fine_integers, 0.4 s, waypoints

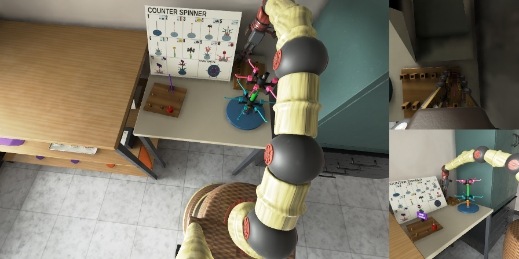R 807 144 55, -2 21 -98, 99 10 0, 13. Base. Camera 39 207 731, 40 10 -91, 24 -97 0
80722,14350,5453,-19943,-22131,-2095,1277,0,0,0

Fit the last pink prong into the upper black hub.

79880,13963,10924,-19549,-22457,-2048,0,-10,1,1
